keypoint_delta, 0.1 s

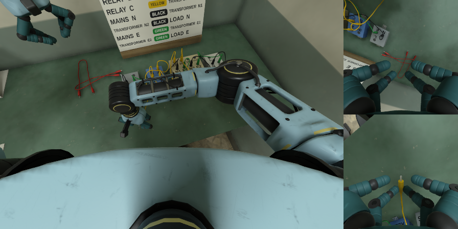R -138 535 180, 0 100 0, -97 0 23, 33, tips 19 -24 109, 19 24 109, -19 12 130, -19 -11 130. L -328 268 349, 0 100 0, -74 0 -67, 32, tips 19 24 109, 19 -24 109, -19 -17 131, -19 17 131. Base. Head 0 68. Camera 593, 0 93 38, 100 0 0

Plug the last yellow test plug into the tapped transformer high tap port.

R509426526501499502499499494i500500500m500493497r500508497 L500500500503500503497500497t500500500i500500500m500501500r500499500 B500500500 E500500
